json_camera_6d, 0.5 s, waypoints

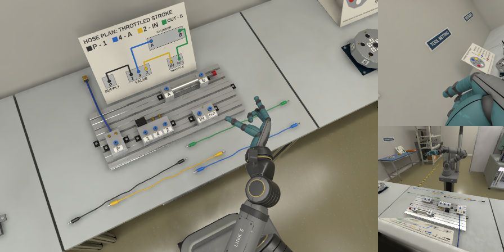R 140 -43 808, -60 -70 38, 80 -53 29, 61, tips 13 -11 103, 13 89 104, 5 37 66. Camera 2048, 4 -38 -92
{"arm": {"position": [0.140, -0.043, 0.808], "rotation": [-0.002, -0.476, -0.879, 0.797, -0.532, 0.286], "gripper": 0.061, "thumb": [0.013, -0.011, 0.103], "index": [0.013, 0.089, 0.104], "middle": [0.005, 0.037, 0.066]}}

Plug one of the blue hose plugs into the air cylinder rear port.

{"arm": {"position": [0.136, -0.047, 0.820], "rotation": [0.227, -0.505, -0.833, 0.756, -0.448, 0.478], "gripper": 0.037, "thumb": [0.013, 0.007, 0.093], "index": [0.013, 0.071, 0.093], "middle": [0.005, 0.037, 0.062]}}
